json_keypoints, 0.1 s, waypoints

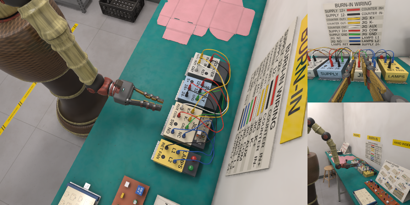R 658 -272 126, 97 -20 -13, -20 -98 2, 19. Base. Camera 711 -587 895, -8 38 -92, 99 11 -5
{"arm": {"points": [541.5, -248.6, 141.5, 662.0, -253.0, 125.5, 654.4, -291.2, 126.2]}, "base": [0.0, 0.0, 0.000]}

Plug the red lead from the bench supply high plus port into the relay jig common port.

{"arm": {"points": [489.8, -240.5, 182.4, 607.7, -220.9, 141.2, 594.0, -298.7, 140.9]}, "base": [0.0, 0.1, 0.000]}
